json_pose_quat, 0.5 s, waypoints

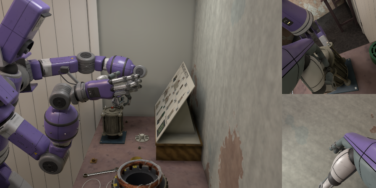R 545 -237 489, 83 53 17, 52 -85 10, 96, tips 15 -12 123, 21 106 124, 4 106 125, -13 107 122. L 526 262 164, 1 0 -100, 99 16 1, 9, tips 17 -30 106, 18 -63 108, 7 -44 65, -10 -43 57. Base. Camera 525 -1099 747, 7 93 -35, 100 -8 0
{"right": {"position": [0.545, -0.237, 0.489], "rotation": [0.177, -0.607, -0.209, -0.746], "gripper": 0.096, "thumb": [0.015, -0.012, 0.123], "index": [0.021, 0.106, 0.124], "middle": [0.004, 0.106, 0.125], "ring": [-0.013, 0.107, 0.122]}, "left": {"position": [0.526, 0.262, 0.164], "rotation": [0.004, 0.647, 0.763, 0.006], "gripper": 0.009, "thumb": [0.017, -0.030, 0.106], "index": [0.018, -0.063, 0.108], "middle": [0.007, -0.044, 0.065], "ring": [-0.010, -0.043, 0.057]}, "base": [0.000, 0.000, 0.000]}

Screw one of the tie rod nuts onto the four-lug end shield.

{"right": {"rotation": [0.176, -0.606, -0.210, -0.746]}, "left": {"position": [0.529, 0.263, 0.164], "rotation": [0.004, 0.161, 0.987, 0.002], "index": [0.017, -0.064, 0.108], "middle": [0.006, -0.043, 0.074], "ring": [-0.010, -0.040, 0.066]}}
